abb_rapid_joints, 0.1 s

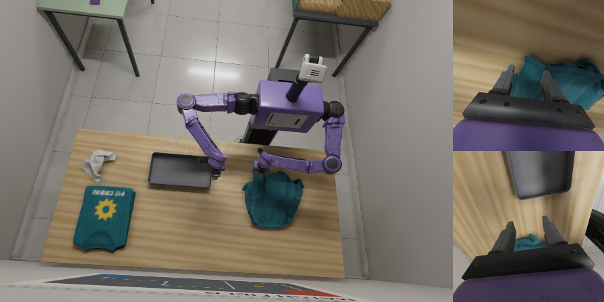R joints 115 87 64 125 -54 -108 -19, 397 -355 1032, 0 0 -100, -100 -1 0, 56. L joints 81 4 74 102 -76 -91 128, 323 -86 892, 0 0 -100, -1 100 0, 56. Torso joints 824. Base. Camera 851 -409 2479, -38 7 -92, -5 99 10
T_ROB_R: MoveAbsJ [115.5,87.2,64.3,124.8,-54.5,-108.1,-18.8], vmax, fine, tool0;
T_ROB_R: g_MoveTo 55.7;
T_ROB_L: MoveAbsJ [81.1,3.9,74.3,102.2,-75.6,-90.6,128.4], vmax, fine, tool0;
T_ROB_L: g_MoveTo 56.5;
Set_torso [823.6];
Set_base [0.0,0.0,0.0];

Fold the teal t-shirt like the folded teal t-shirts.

T_ROB_L: MoveAbsJ [80.6,3.8,73.9,101.7,-76.3,-90.2,128.1], vmax, fine, tool0;
T_ROB_L: g_MoveTo 49.0;
Set_base [0.2,0.0,0.0];
